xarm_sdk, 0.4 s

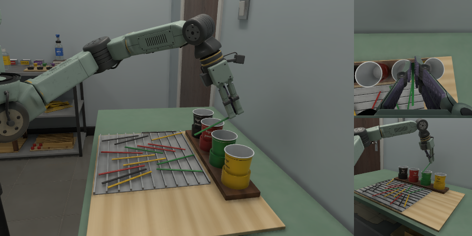R 858 -42 212, 45 -13 -88, -6 -99 11, 7. Base. Camera 539 -736 455, 20 92 -35, 98 -20 4
arm.set_servo_cartesian([857.9, -41.6, 212.2, 172.7, -27.1, -0.3])
arm.set_gripper_position(47)
base.move(0.0, 0.0, 0.0)

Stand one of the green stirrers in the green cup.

arm.set_servo_cartesian([910.9, -17.5, 238.6, 175.6, -44.9, 0.4])
arm.set_gripper_position(58)
base.move(-0.2, -0.2, 0.0)
